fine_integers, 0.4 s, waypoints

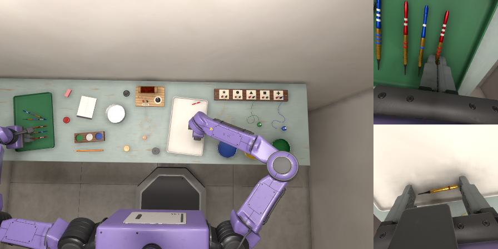R 465 -150 19, 0 0 -100, 100 -9 0, 82. L 404 640 16, 0 1 -100, -99 -15 0, 6. Base. Camera 341 -89 1169, 13 -1 -99, 2 -100 1
46534,-14988,1860,-23176,-21200,12,8162,40417,63988,1601,-23774,20447,29,558,0,0,0

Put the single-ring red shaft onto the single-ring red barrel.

49529,-14574,6955,-22045,-22382,-13,8162,40412,63985,1600,-23774,20446,25,0,1,-4,2
